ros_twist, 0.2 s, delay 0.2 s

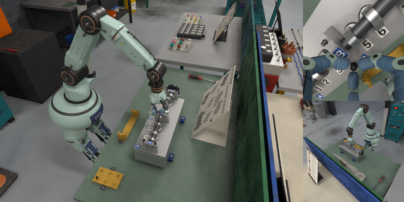R 466 -27 176, 0 0 -100, -97 -24 0, 17, tips 0 -16 133, 14 8 133, -15 9 133. Base. Camera 714 -770 945, -26 70 -66, 94 33 -2

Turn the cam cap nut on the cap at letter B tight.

twist: {linear: {x: -0.004, y: -0.003, z: 0.000}, angular: {x: 0.00, y: 0.00, z: 1.09}}
gripper: {position: 0.009}
thumb: {thumb_x: 0.000, thumb_y: 0.009, thumb_z: 0.011}
index: {index_x: -0.003, index_y: 0.000, index_z: 0.016}
middle: {middle_x: -0.002, middle_y: 0.000, middle_z: 0.016}
cmd_vel: {linear: {x: 0.000, y: 0.000}, angular: {z: 0.00}}
